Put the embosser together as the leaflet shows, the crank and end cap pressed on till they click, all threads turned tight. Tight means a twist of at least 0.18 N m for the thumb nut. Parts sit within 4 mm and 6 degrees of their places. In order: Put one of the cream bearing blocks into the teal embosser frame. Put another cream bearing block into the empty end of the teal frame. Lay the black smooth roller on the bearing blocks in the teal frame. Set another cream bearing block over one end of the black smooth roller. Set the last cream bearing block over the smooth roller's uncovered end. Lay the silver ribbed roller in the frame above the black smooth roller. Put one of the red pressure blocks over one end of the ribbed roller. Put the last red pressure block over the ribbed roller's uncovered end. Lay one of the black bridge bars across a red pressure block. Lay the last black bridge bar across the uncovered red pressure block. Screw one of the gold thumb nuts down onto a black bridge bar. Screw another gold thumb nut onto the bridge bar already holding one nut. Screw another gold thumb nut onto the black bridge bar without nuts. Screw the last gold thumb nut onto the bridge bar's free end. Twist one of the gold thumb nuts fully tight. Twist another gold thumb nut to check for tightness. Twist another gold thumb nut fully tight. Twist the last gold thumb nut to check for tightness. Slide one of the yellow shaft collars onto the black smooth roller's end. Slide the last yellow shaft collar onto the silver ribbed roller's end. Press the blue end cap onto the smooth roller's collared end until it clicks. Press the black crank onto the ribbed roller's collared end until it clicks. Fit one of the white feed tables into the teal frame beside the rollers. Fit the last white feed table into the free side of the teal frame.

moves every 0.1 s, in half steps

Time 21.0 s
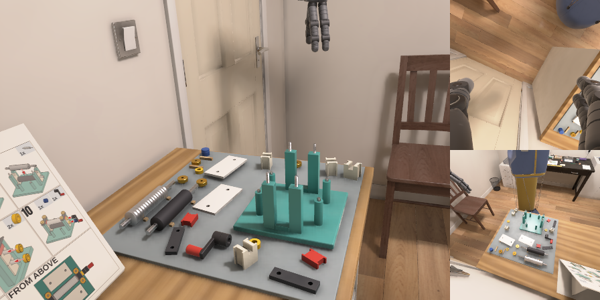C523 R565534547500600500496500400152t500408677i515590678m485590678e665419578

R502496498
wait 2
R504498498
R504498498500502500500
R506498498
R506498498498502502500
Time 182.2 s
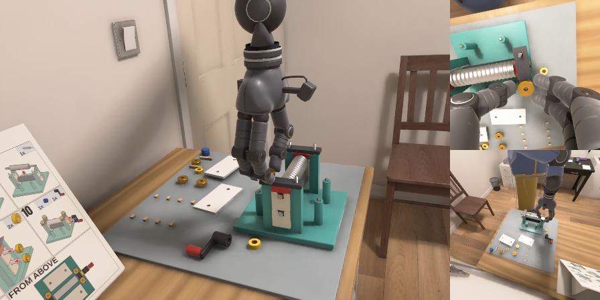C523 R511567397500600500446500416023t500476676i515522678m485521677e552446491

R500496498500406500500e506472488
R502498498500410500500i500501500
R502498498500414500500
R500496500498410500500e502492496
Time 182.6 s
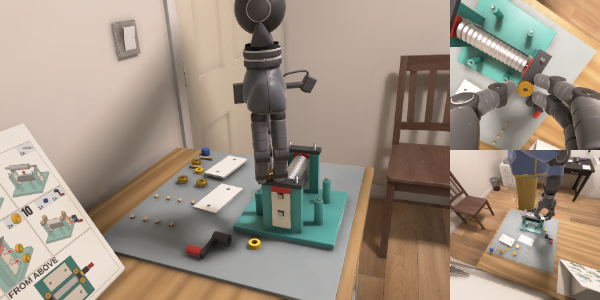C523 R510567397501600500511500401024t500476676i515523678m485522678e553441489

R500496498498404500500
R500496498500402500500
R502498496500400500500e506470480
R502498496500398500500
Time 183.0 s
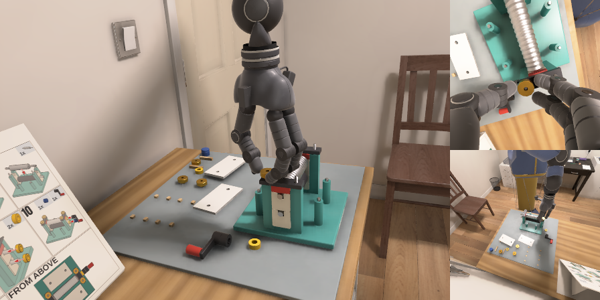C523 R510567397501600500575499434025t500476676i515523678m485522678e554436486

R502496496498400502500
R502498498498400502500e508470480
R502496500500400500500
R504496498500400500500
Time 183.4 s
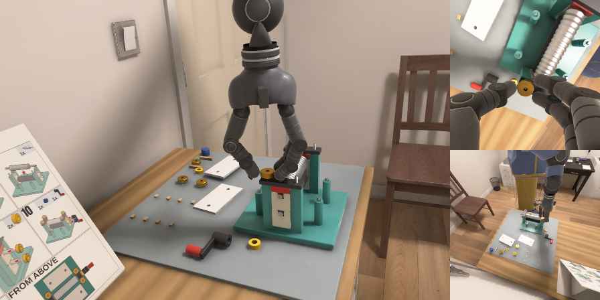C523 R510567397501600500600499504025t500475676i515523678m485522678e556428481

R502498496498400500500e510470474
R502498496498400500500
R504496496500400502500
R504496498500398502500e512468468
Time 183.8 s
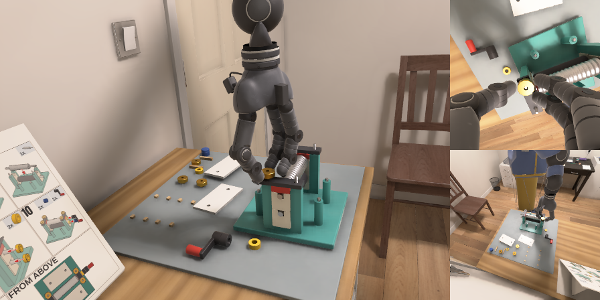C523 R510567397501600500570499571025t500475676i515523678m485522678e559420475

R502496498498400500500
R504498498498400500500e514470466
R502498498498398500500
R504496498500396500500
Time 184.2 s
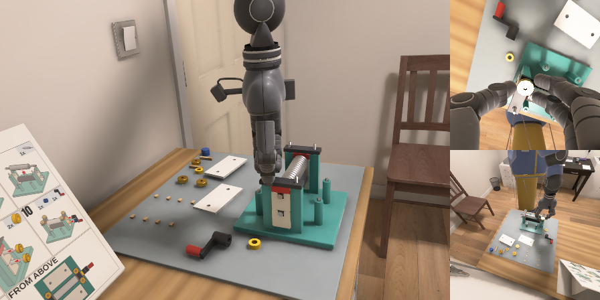C523 R510567396501600500501500600025t500475676i515523678m485522678e562412468

R502496498500394502500
R504498498498394500500e516472458
R504496500498394500500
R504496500500408500500
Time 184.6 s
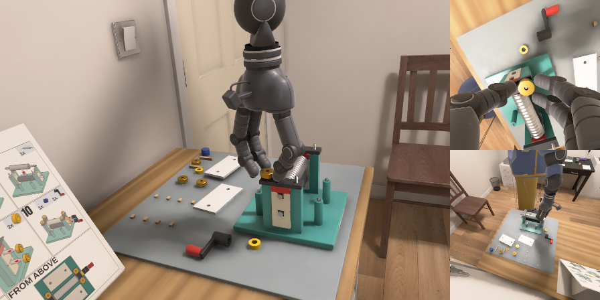C523 R511567397501600500429500570025t500475676i515523678m485522678e567405458

R502498498500448500500
hold
hold
hold
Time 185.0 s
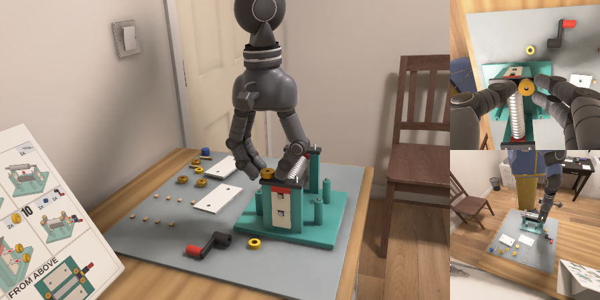C523 R511567397501600500415501552025t500475676i515523678m485522678e568404456

Rt500504500i500496500m500496500
Re490514516
Rt500504500i500496500e486520524
R502498500500508500500t500499500i500496500m500500501e482526532
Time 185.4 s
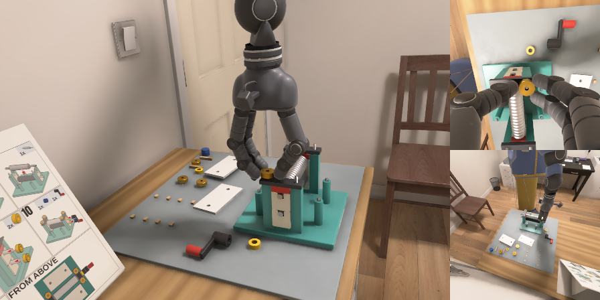C523 R511567397501600500415501553019t500478677i515520678m485520678e567405459

R502498498500544500500t500501500i500501500e464560570
R500498496502580500500t500505498i500498499m500497499e448600606
R500500500502598500500t500509497i500495498m500493497e454598586
R502500500502602500500t500511496i500491497m500490496
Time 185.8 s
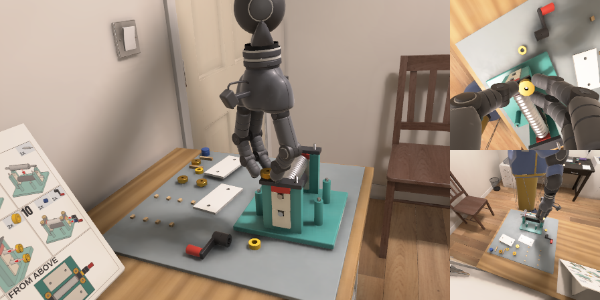C523 R510567397501600500451501587017t500479676i515519677m485518678e559421476

R502498496502602500500i500493498m500493498
R502498496502600500500t500512496m500496499
R500498498502600500500e486538518
R500498500502600500500i500493497m500495498
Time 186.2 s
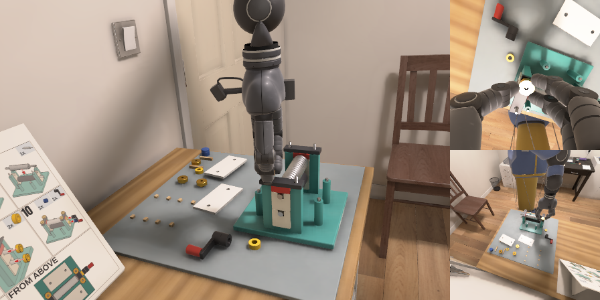C523 R510567396501600500524500597015t500480676i515518678m485517677e556429482

R502498500502600500500
R502498500502602500500
R502498500502600500500e490536514
R504498500502600500500
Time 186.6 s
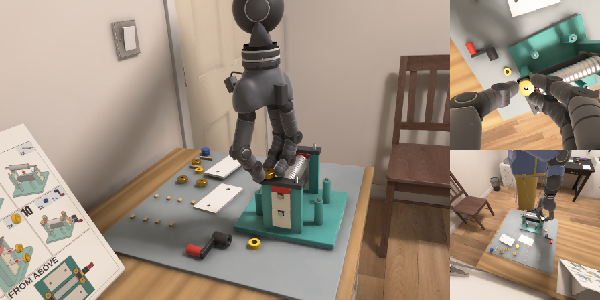C523 R510567396501600500579500561015t500480676i515518677m485517677e554437487

R504498500502598500500
R504498500502592500500e494518502
R504498500502586500500e498506502
R504498500502590500500
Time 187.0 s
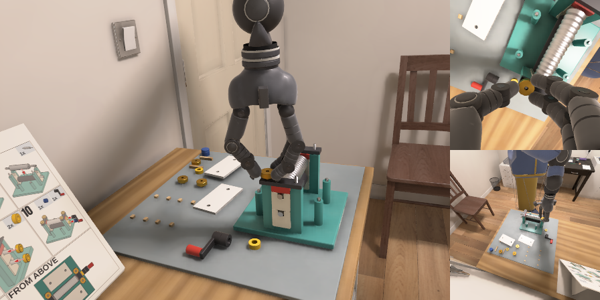C523 R510567397500600500599500487015t500480676i515518677m485517677e553441489

R504498500500596498500
R506498500500598498500e492534512
R506498498502596500500
R506498498502596500500
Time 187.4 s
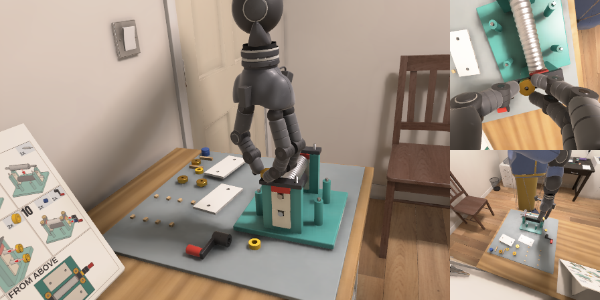C523 R510567397501600500565500424015t500480676i515518677m485517677e551448492

R506496496500596500500e494532508
R506498496500596500500
R506498496500596500500
R506498496500596498500e494530502
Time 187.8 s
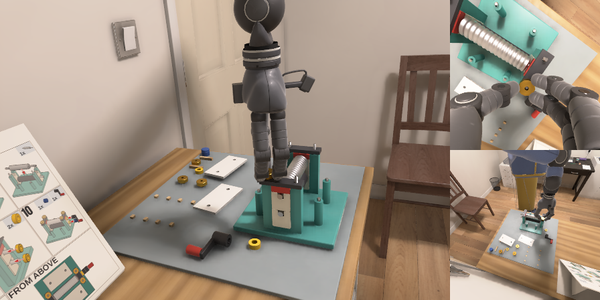C523 R510567398500600500507500400015t500480676i515518677m485517677e550454494

R506498494500596498500
R504496494502594500500
R504498494502594500500e496522502
R504498494500596500500
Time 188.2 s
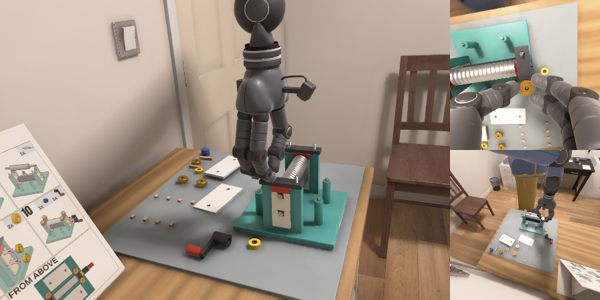C523 R511567398501600500433501426015t500480676i515519677m485517677e550459495

R502496494500594500500e500494496
R502498494500590500500e500488492
R502496494500572500500m500496499
R502496496500536500500
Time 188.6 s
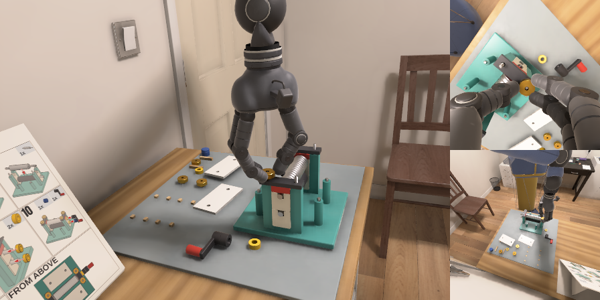C523 R511567397501600500402501481015t500480676i515518677m485517677e550459495

R500498496
hold
hold
R502498498500500500500
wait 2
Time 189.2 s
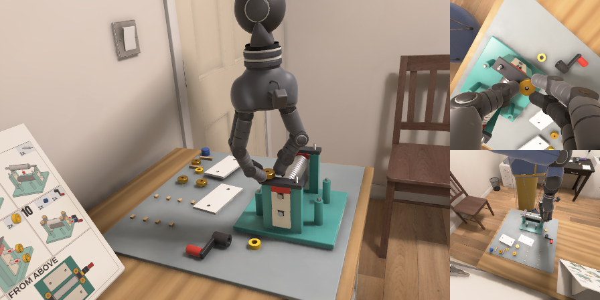C523 R511567397501600500401501486015t500480676i515519677m485517677e550460495

hold
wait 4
Rt500508496i500494498m500497499e500494496
R500496496500498502500t500503499i500498500m500499500e502482494
Rt500499500i500501500m500501500e502480492
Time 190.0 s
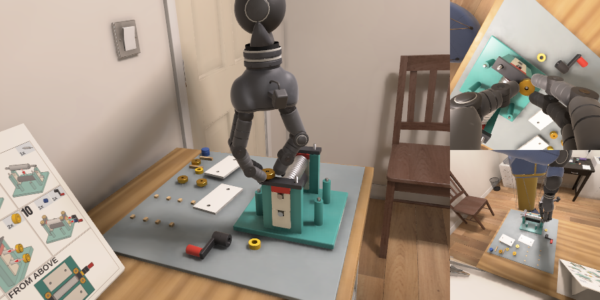C523 R511567397501600500401501485016t500479676i515519677m485517677e550457494

R502498496500492500500t500498500i500502500m500502500e502482494
R502498496500460500500t500498500i500503500m500503500e504478496
R502498498500424500500
R502496500500406500500i500501500
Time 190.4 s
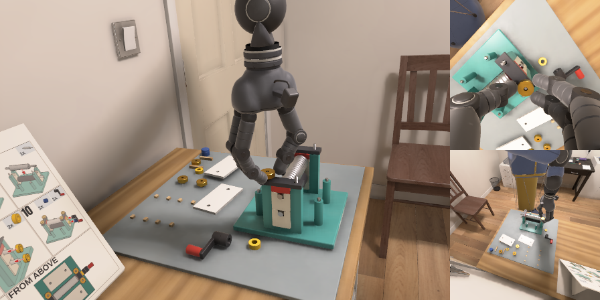C523 R511567397500600500410501457021t500477676i515521678m485520677e551452493

R502496500498404500500e504478494
R502498498498404500500
R502498500500404500500e504474490
R500498498500404500500
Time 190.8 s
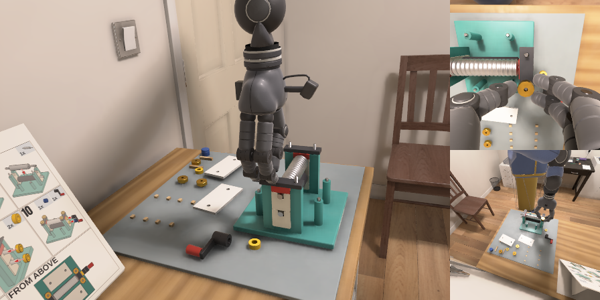C523 R511568397501600500453500412022t500477676i515521678m485521677e552446491

R500496498500404500500e506472486
R502498498500406500500m500501500
R502496498498410500500
R502496498498414500500
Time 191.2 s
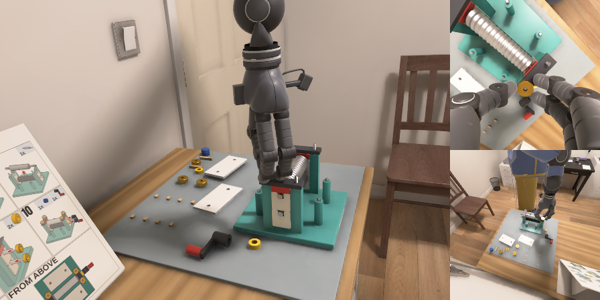C523 R510567397501600500522500403022t500476677i515521678m485521677e553440489

R500496498498410500500
R500498498500404502500
R502498496500402502500
R502496496500400500500
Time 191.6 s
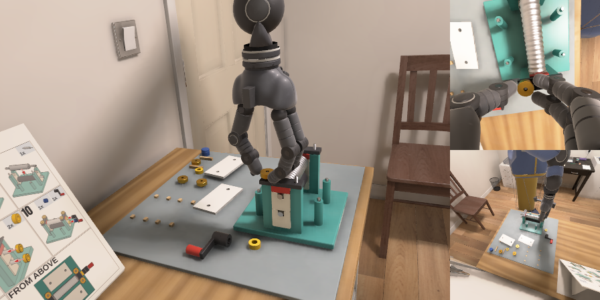C523 R510567397501600500585499447023t500476677i515521678m485521678e554435486

R502496496500400500500e506470478
R502498498498400500500
R502496498498400500500e510466476
R504498498500400500500
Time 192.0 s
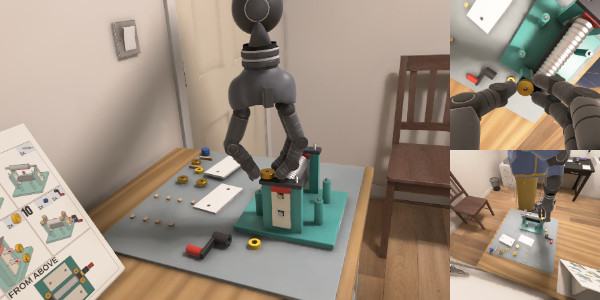C523 R510567397501600500598499520023t500476677i515521678m485521678e556427481

R504496496500400502500
R504498496498400500500e510470472
R504498498498400500500
R502496498498400500500
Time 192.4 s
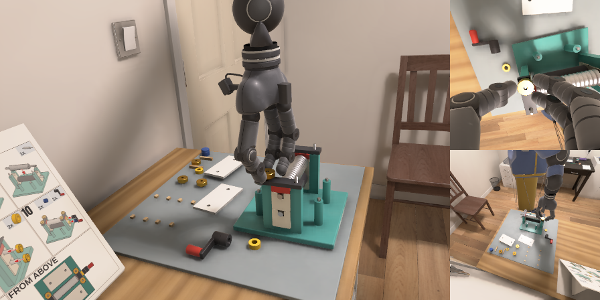C523 R510567397501600500565499576023t500476677i515521678m485521678e559420475

R504496498500398500500
R504498498500398502500e514468462
R502498498498396502500
R502496498498394500500
